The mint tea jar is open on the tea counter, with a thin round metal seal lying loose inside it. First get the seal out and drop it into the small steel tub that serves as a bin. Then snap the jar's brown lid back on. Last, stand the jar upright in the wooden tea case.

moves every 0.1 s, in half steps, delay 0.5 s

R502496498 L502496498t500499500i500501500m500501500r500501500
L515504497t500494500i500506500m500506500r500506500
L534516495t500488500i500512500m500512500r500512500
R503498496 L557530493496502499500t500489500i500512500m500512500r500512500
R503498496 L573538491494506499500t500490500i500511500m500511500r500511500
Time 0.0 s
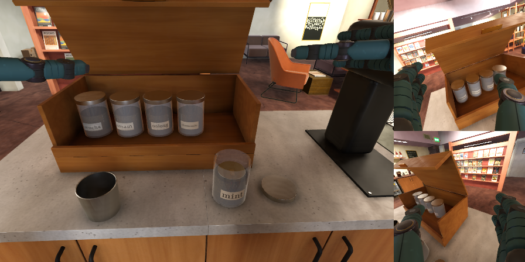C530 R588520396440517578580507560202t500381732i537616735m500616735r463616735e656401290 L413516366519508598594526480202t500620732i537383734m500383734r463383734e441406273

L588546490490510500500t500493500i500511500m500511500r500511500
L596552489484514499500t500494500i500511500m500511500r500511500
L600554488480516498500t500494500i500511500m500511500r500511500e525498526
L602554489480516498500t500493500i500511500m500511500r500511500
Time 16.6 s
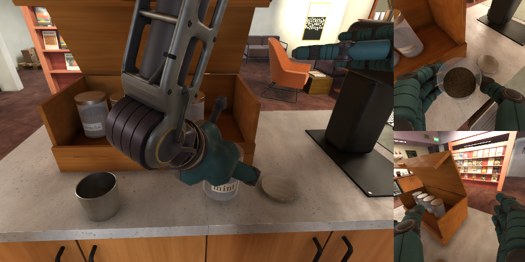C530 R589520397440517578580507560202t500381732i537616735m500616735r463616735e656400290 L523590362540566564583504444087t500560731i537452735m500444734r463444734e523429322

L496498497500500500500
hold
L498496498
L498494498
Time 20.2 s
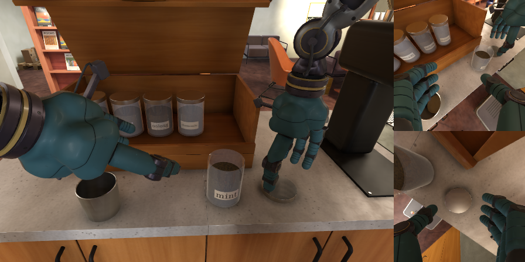C530 R564600367502600500571499571129t500420732i537577735m500577735r463577735e609419323 L468564343541566563582503443126t500578732i537424735m500424735r463424734e485410306

hold
hold
hold
R503496496
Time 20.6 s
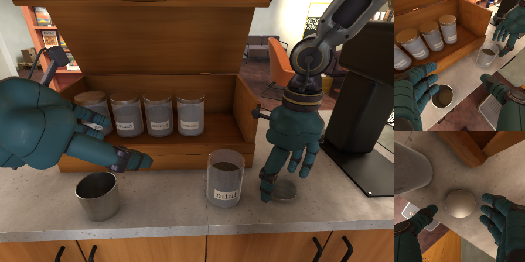C530 R564604366501600501570499571129t500420732i537577735m500577735r463577735e607421325 L459561343541566563582503443126t500578732i537424735m500424735r463424734e481409304

R505494495 L506496499
hold
hold
hold
hold
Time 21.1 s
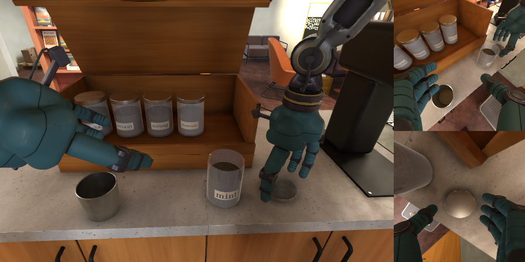C530 R564604366501600501570499571129t500420732i537577735m500577735r463577735e607421324 L459561343540566564583504444126t500578732i537424735m500424735r463424734e482409305

R500502498
R501506496
R501510496
R501508496
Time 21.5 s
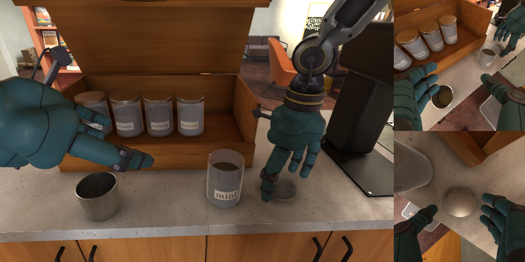C530 R564604366501600501571499571129t500420732i537577735m500577735r463577735e607420324 L460561343540566564583504444126t500578732i537424735m500424735r463424734e482409304

R500508498
R502508498
R502508498
R502508498
R500508498
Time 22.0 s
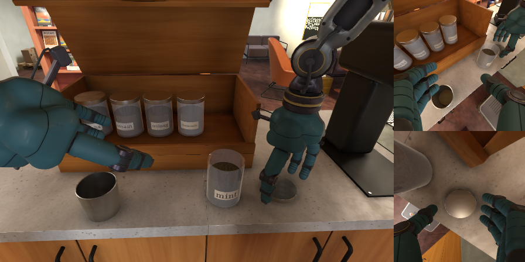C530 R564606365501600501571499571129t500420732i537577735m500577735r463577735e606422325 L460561343540566564583504444126t500578732i537424735m500424735r463424734e482409304

R501508496
R503508496
R502508498
R502496498
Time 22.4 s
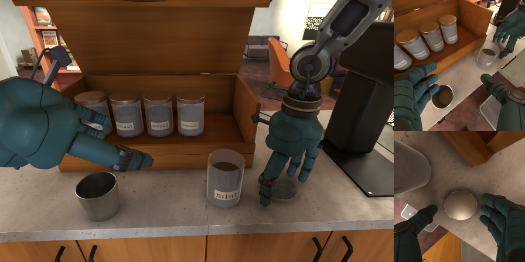C530 R564608365501600501570499571129t500420732i537577735m500577735r463577735e605424326 L460561343540566564583504444126t500578732i537424735m500424735r463424734e482409304

hold
hold
hold
hold
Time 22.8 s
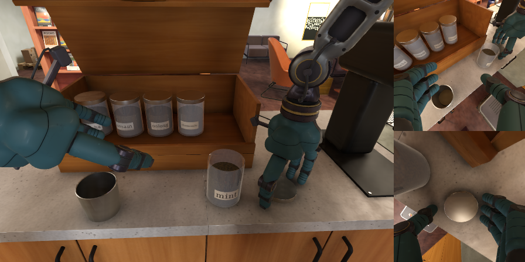C530 R564610365501600501570499571129t500420732i537577735m500577735r463577735e606425327 L460561343540566564583504444126t500578732i537424735m500424735r463424734e482409304

hold
Rt500503500i500497500m500497500r500497500
Rt500509500i500491500m500491500r500491500
Rt500512500i500488500m500488500r500488500
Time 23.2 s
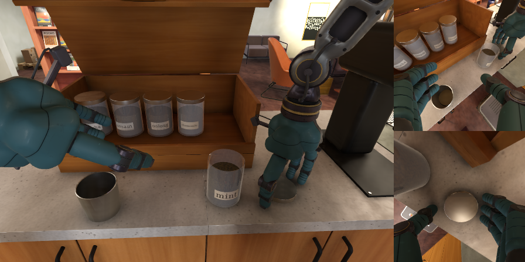C530 R564610365501600501571499571129t500420732i537577735m500577735r463577735e605425327 L460561343540566564583504444126t500578732i537424735m500424735r463424734e482409304

Ri500488500m500488500r500488500
Rt500507500i500488500m500488500r500488500
Rt500507500i500488500m500488500r500488500
Rt500511500i500488500m500488500r500488500
Rt500500499i500500499m500500499r500500499
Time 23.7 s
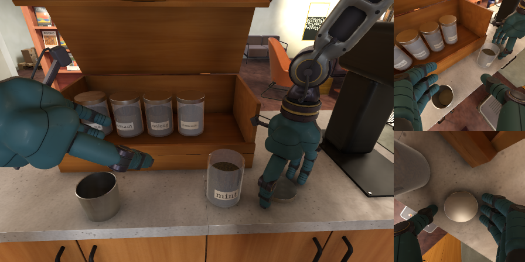C530 R564610365501600501571499571120t500424732i537572735m500572735r463572735e605425327 L460561343540566564583504444126t500578732i537424735m500424735r463424734e482409304

Rt500509499i500499499m500496499r500499499
Rt500517498i500496499m500490499r500496499
R502494498t500524497i500491499m500486499r500491499
R502476498t500521497m500485498
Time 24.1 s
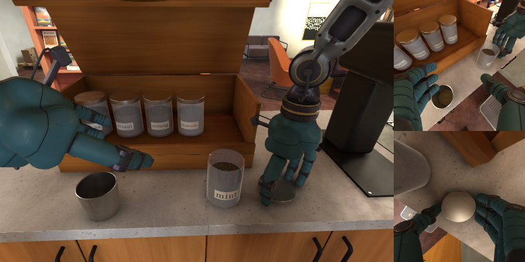C530 R564610365501600501571499571100t500432732i537558735m500560735r463558735e605425327 L460561343540566564583504444126t500578732i537424735m500424735r463424734e482409304

R503454496t500523497i500489499m500477497r500490499
R499428496i500488498m500475496
R495412497e525456466
R487400495t500523496
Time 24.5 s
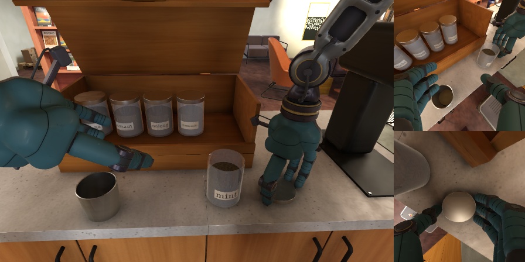C530 R564610365501600501571499571098t500436732i537554734m500562735r463554734e605424327 L460561343540566564583504444126t500578732i537424735m500424735r463424734e482409304

R475400491
R457406489
R438420485e482474478
R420440481
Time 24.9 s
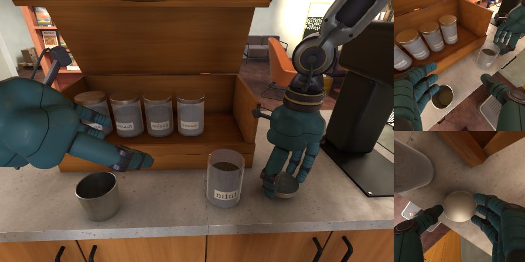C530 R564599365501600502571498571097t500438732i537552734m500563735r463549733e609415320 L460561343541566564583503444126t500578732i537424735m500424735r463424734e482409304

R407460477
R403478474498498498500
R407490477e435512507
R424498480e445514507
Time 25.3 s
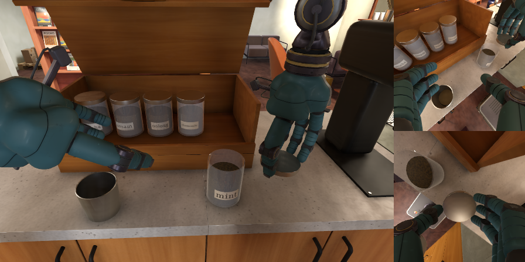C530 R556578363500600502571498571097t500437732i537552734m500562735r463548733e611405312 L460561343540566564583504444126t500578732i537424735m500424735r463424734e482409304

R446500485e464512507
R475498491
R495496497
hold
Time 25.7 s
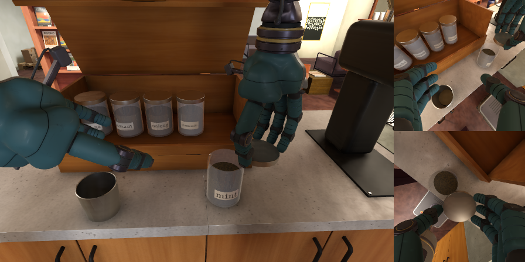C530 R537571359502600501570498571097t500437732i537552734m500562735r463548733e599405311 L460561343540566564583504444126t500578732i537424735m500424735r463424734e482409304

hold
R495498505
R485500513
R482504519
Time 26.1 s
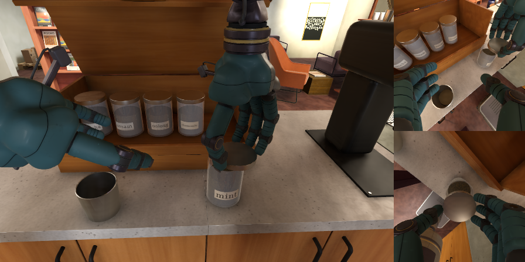C530 R526571356503600501570497571097t500437732i537552734m500562735r463548733e593406311 L460561343540566564583504444126t500578732i537424735m500424735r463424734e482409304

R483508521
R489512512502500502500
R495514505
R502510498
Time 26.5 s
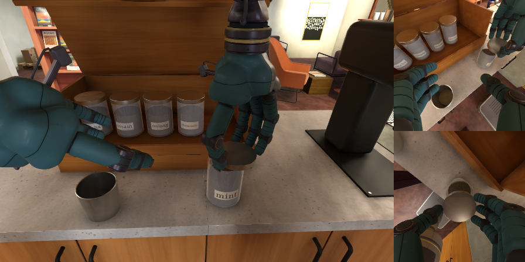C530 R526572358502600501570498571097t500437732i537552734m500562735r463548733e593407312 L460561343540566564583504444126t500578732i537424735m500424735r463424734e482409304

R503506496
R503504496
R502504498
R502506498
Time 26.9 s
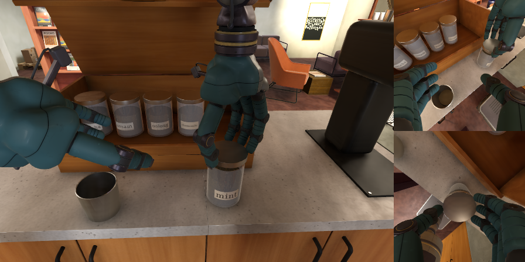C530 R522574361501600501570498571097t500437732i537552734m500562735r463548733e591411315 L460561343540566564583504444126t500578732i537424735m500424735r463424734e482409304

R500508498
R503510496
R502516498
R502522498
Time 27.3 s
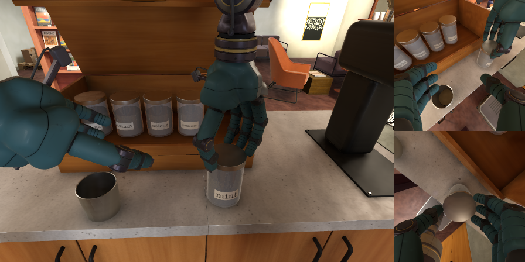C530 R522577361501600501570498571097t500437732i537552734m500562735r463548733e590412316 L460561343540566564583504444126t500578732i537424735m500424735r463424734e482409304

R502526498t500524496i500490499m500480498e483518513
Re483518511
hold
R502526498
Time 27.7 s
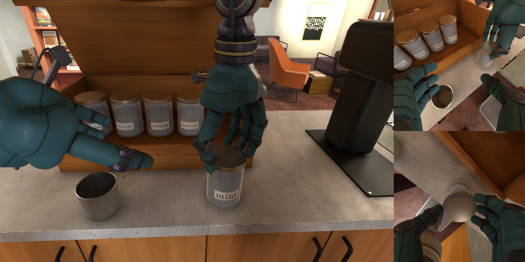C530 R522578361501600502570498571097t500437731i537552733m500562735r463548733e590412316 L460561343540566564583504444126t500578732i537424735m500424735r463424734e482409304

R502524498 L502496500
R502516498
R502508498
R502502498
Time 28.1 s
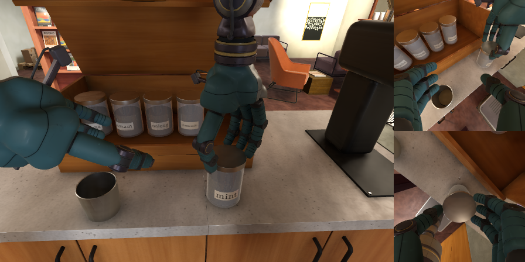C530 R522578361501600502570498571097t500438731i537552733m500563734r463548733e589412316 L460561343540566564583504444126t500578732i537424735m500424735r463424734e482409305

R502498498
R502496498
hold
hold
Rt500512499i500495500m500490500r500497500
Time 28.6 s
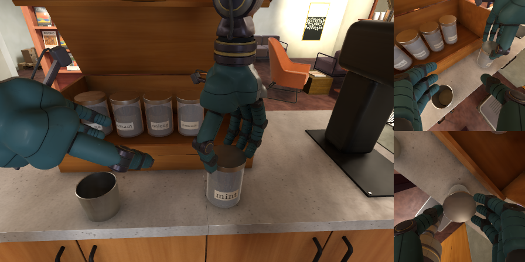C530 R522578361502600502570498571097t500438731i537552734m500563735r463549733e589412316 L460561343540566564583504444126t500578732i537424735m500424735r463424734e482409304

Rt500501500i500500501m500500501r500500501
Rt500499500i500501500m500501500r500501500
Rt500499500i500502500m500501500r500502500
Rt500498499i500502499m500502499r500503499
Rt500498500i500503500m500503500r500503500
Rt500492500i500514500m500509499r500515500
Rt500491501i500514501m500507500r500517501
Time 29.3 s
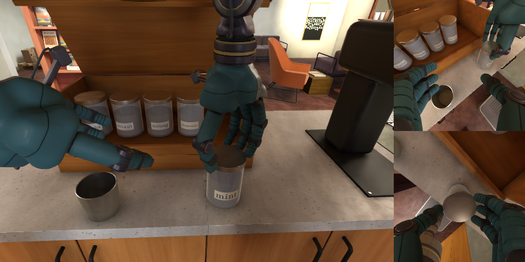C530 R522577361501600502570498571100t500436731i537553734m500564735r463550734e589411315 L460561343540566564583504444126t500578732i537424735m500424735r463424734e482409304

Rt500494501i500511500m500504500
Rt500499500m500499500
R503500496502506500500t500498500i500505500m500502500r500506500
R503504496506514501500t500495500i500506500m500503500r500507500
R501508494510522500500t500495500m500503500
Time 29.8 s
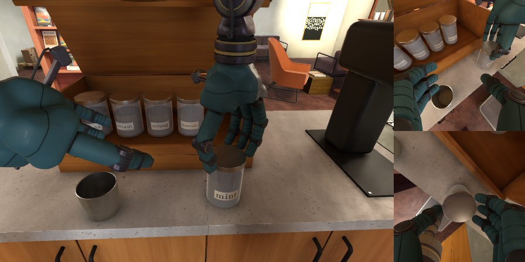C530 R522577361501600502570498571110t500432731i537561734m500570735r463558734e590412316 L460561343540566564583504444126t500578732i537424735m500424735r463424734e482409304

R499508494514528501500
R499510494516530501500r500501500
R501512494516532501500i500501500e430484461
R502514492516532501500e419486457
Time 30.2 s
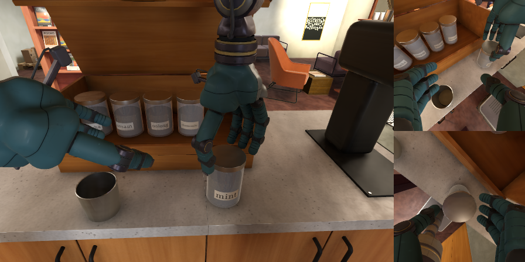C530 R522578361501600502572498569116t500427732i537570734m500572735r463570734e588411315 L460561343540566564583504444126t500578732i537424735m500424735r463424734e482409304

R499512494518532500500e416492454
R499512494518532500500e410496451
R500512492516532499500e405502446
R499510494516532499500
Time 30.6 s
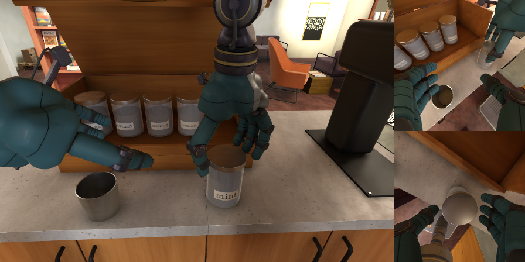C530 R522581361502599511585493552122t500423732i537574734m500574735r463574734e578407308 L460561343540566564583504444126t500578732i537424735m500424735r463424734e482409304

R499510494516530499500
R501510494515526499500
R501506496513520499500
R500502498511514498500
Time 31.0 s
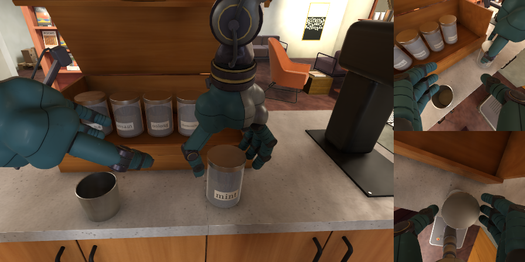C530 R522585360505597522596489527123t500423732i537574734m500574735r463574734e561405298 L460561343540566564583504444126t500578732i537424735m500424735r463424734e482408304

hold
hold
R502498498500498500500
Rt500506500i500494500m500494500r500494500
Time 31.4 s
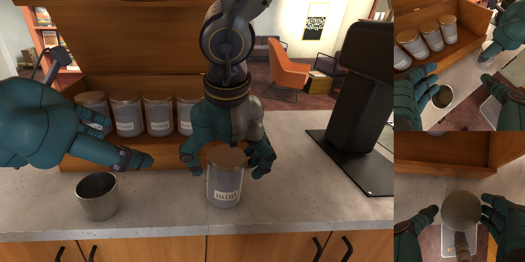C530 R522588360510595530599488505123t500423732i537574734m500574735r463574734e545407288 L460561343540566564583504444126t500578732i537424735m500424735r463424734e482408304

Rt500512500i500489500m500489500r500489500
Rt500512500i500488500m500488500r500488500
Rt500512500i500488500m500488500r500488500
Rt500511500i500488500m500488500r500488500
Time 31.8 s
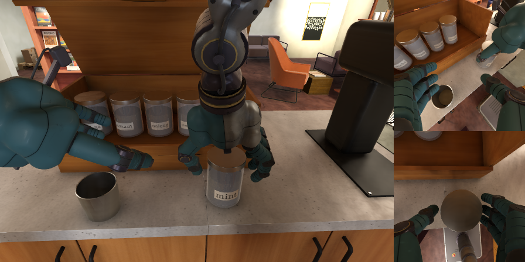C530 R521588360512594532599487500123t500423732i537574734m500574735r463574734e542408285 L460561343540566564583504444126t500578732i537424735m500424735r463424734e482408304

Rt500511500i500488500m500501500r500488500
Rt500511500i500490500m500502500r500490500
Rt500504500i500500499m500497500r500501500
Rt500512498i500497499m500489499r500499499
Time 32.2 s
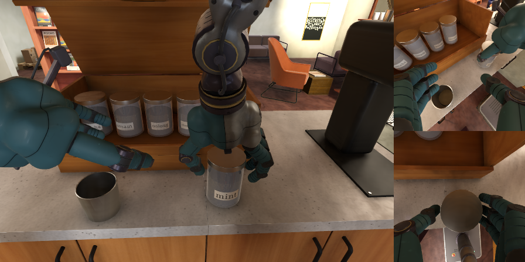C530 R521588360512594532599487501103t500433732i537564734m500564735r463564734e542408285 L460561343540566564583504444126t500578732i537424735m500424735r463424734e482409304

Rt500520495i500491498m500486498r500495498
Rt500521495
Rt500524495i500486498m500483498r500490499
Rm500482498
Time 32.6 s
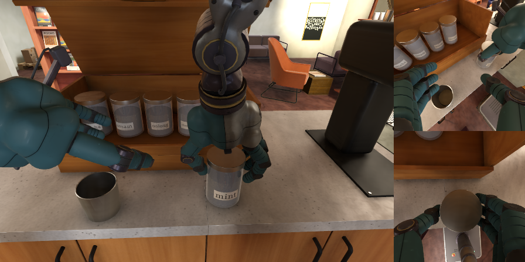C530 R521588360512594532599487501094t500441732i537554735m500563735r463551734e542408285 L460561343540566564583504444126t500578732i537424735m500424735r463424734e482409304

Rr500493500
Rm500482498
R503486496
R503470496
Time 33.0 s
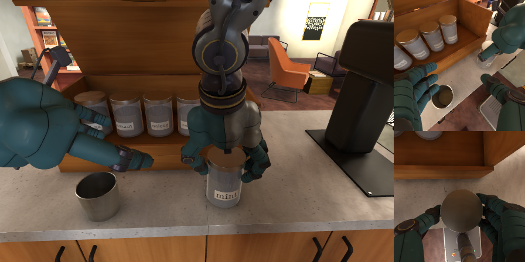C530 R521588360512594532599487501090t500443731i537554734m500562734r463549733e542408285 L460561343540566564583504444126t500578732i537424735m500424735r463424734e482409304

R502448500
R501430504
R502416511e553462499
R501406523
R499410533
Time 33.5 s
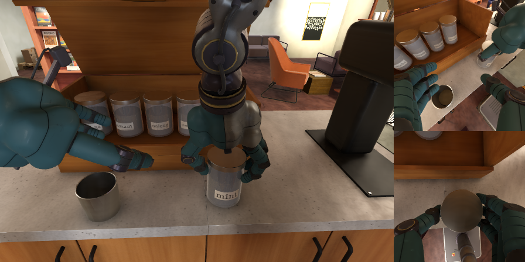C530 R522588360512594532599487501090t500443731i537553734m500561735r463548734e543407285 L460561343540566564583503444126t500578732i537424735m500424735r463424734e482409304

R501422543
R501440545
R500454541e517504518
R501470527e504506511
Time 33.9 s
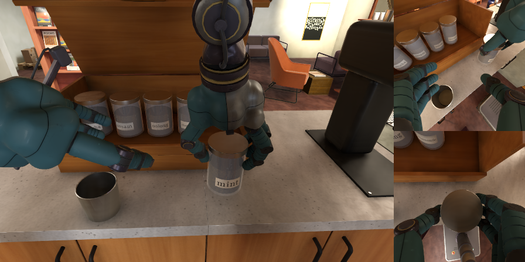C530 R522573362512594532599487501090t500443731i537553734m500561735r463548734e555398283 L460561343541566564583503444126t500578732i537424735m500424735r463424734e482408304

R502482511e499506506
Re495506503
hold
hold
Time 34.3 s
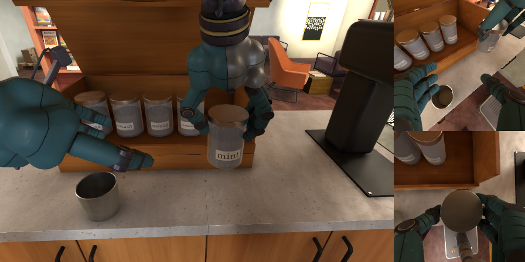C530 R521559371512594531599487501090t500443731i537553734m500561735r463548734e564395287 L460561343540566564583504444126t500578732i537424735m500424735r463424734e482409304

R501492515502500500500
R499494535
R498494551
R498496561
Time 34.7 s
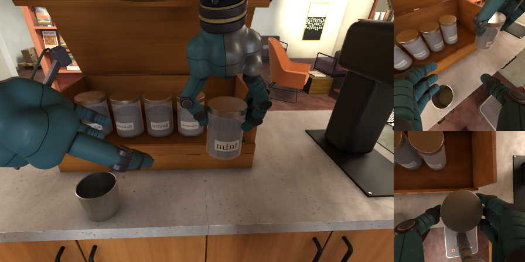C530 R521557374512594531599487501090t500443731i537553734m500561735r463548734e565395287 L460561343540566564583504444126t500578732i537424735m500424735r463424734e482409304

R499494573
R497494581e514544562
R498494587e513550564
R498498587
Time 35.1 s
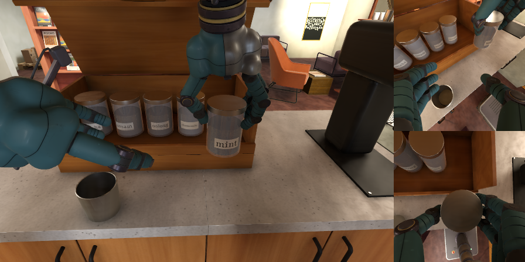C530 R520557379512594532599487501090t500443731i537553734m500561735r463548734e565398291 L460561343540566564583504444126t500578732i537424735m500424735r463424734e482409304

R496514569
R495530542
R498540518
R500538502
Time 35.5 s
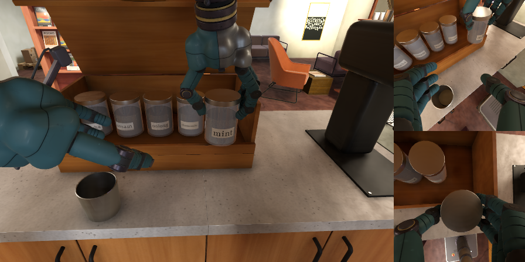C530 R519558396513594531599486500090t500443731i537553734m500561735r463548734e567407303 L460561343540566564583504444126t500578732i537424735m500424735r463424734e482408304

R501530494
R501520494
R501508494
R501504494502500500500e485512503
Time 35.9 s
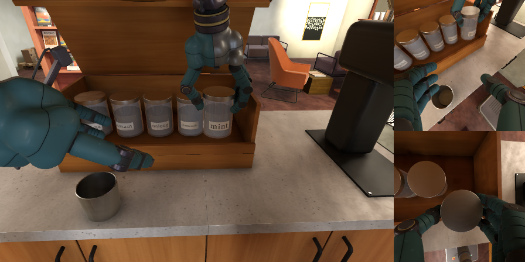C530 R519564410513595530599487500090t500443731i537553734m500561735r463548734e566417312 L460561343540566564583504444126t500578732i537424735m500424735r463424734e482408304

Re487508501
hold
R503494496
hold
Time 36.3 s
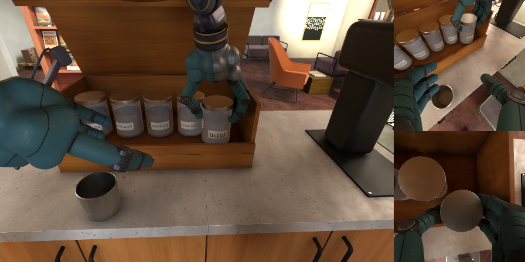C530 R518572410512594532599487500090t500443731i537553734m500561735r463548734e564419313 L460561343540566564583504444126t500578732i537424735m500424735r463424734e482408304

R502498498t500517497i500490499m500486499r500495499
Rt500506500i500497500m500495500r500498500
Rt500499500i500501500m500501500r500501500
Rt500499500i500501500m500501500r500502500
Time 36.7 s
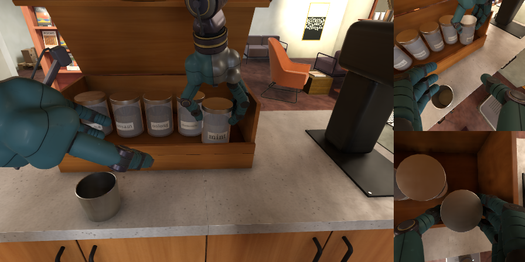C530 R518572410512594532599487500090t500443731i537553734m500561735r463548734e563419313 L460561343540566564583504444126t500578732i537424735m500424735r463424734e482408304

Rt500498500i500502500m500502500r500502500
Rt500498500i500502500m500502500r500503500
Rt500494500i500506500m500505500r500508500
Rt500488500i500513500m500511500r500518501
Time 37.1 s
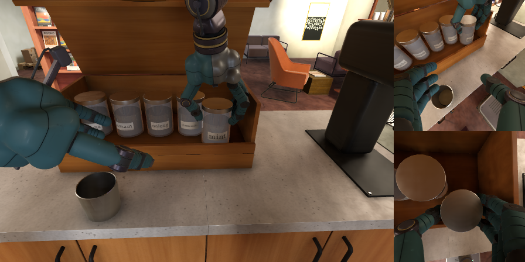C530 R518572410512594532599487500092t500442732i537554735m500562735r463548734e563419313 L460561343540566564583504444126t500578732i537424735m500424735r463424734e482408304

R503496496t500486500i500518500m500513500r500520501
Ri500512500m500508500
Ri500505500m500502500
Rm500498500
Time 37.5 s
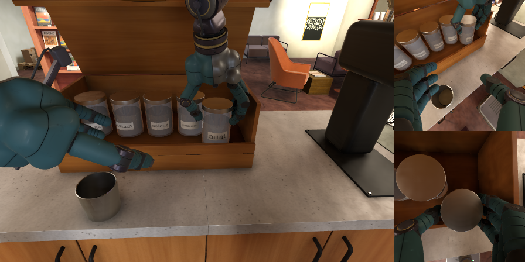C530 R518573410512594532599487500097t500440732i537557735m500565735r463552734e563419313 L460561343540566564583504444126t500578732i537424735m500424735r463424734e482409304

R503494496i500499500m500496500
R502484490
R499470484
R497456475
